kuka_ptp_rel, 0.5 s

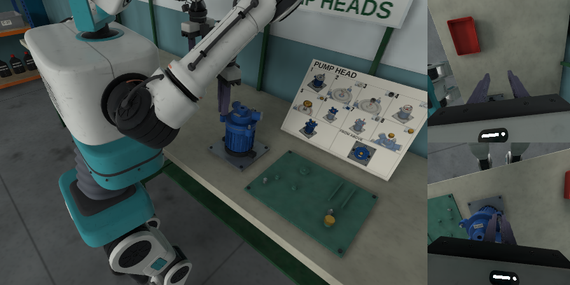R joints 130 11 -126 104 -53 60 84, 402 -41 158, 0 0 -100, 24 97 0, 12. L joints 118 40 -111 92 -69 88 -35, 488 216 219, 0 0 -100, 99 12 0, 52. Torso joints 373. Base. Camera -102 -614 625, 49 61 -63, 78 -62 1

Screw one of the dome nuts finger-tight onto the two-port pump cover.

R: PTP_REL {A1 5.27, A2 -3.89, A3 -6.29, A4 0.53, A5 8.02, A6 -5.56, A7 45.35}
R: GRIP(27.2)
L: PTP_REL {A1 0.03, A2 -0.08, A3 0.02, A4 -0.03, A5 0.03, A6 0.04, A7 0.05}
